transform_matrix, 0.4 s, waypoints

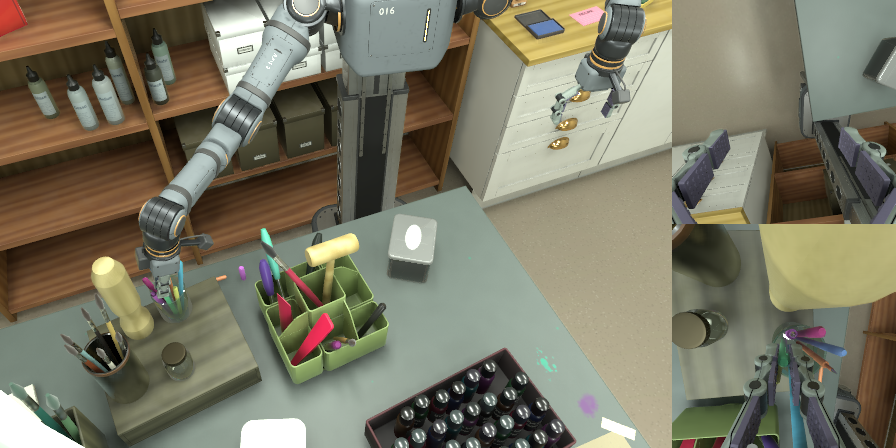R 552 -606 228, -1 -24 -97, -97 -24 7, 10. L 402 336 411, 0 0 -100, 0 -100 0, 106. Camera 1224 -354 1240, -60 11 -79, 18 98 0
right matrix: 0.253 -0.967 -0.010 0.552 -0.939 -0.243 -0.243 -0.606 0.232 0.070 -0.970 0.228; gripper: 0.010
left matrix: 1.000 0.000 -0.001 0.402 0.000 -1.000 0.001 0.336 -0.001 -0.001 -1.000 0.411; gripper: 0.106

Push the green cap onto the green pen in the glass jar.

right matrix: 0.213 -0.973 -0.083 0.560 -0.950 -0.187 -0.251 -0.605 0.229 0.133 -0.964 0.217; gripper: 0.000
left matrix: 1.000 0.000 -0.001 0.403 0.000 -1.000 0.000 0.336 -0.001 0.000 -1.000 0.411
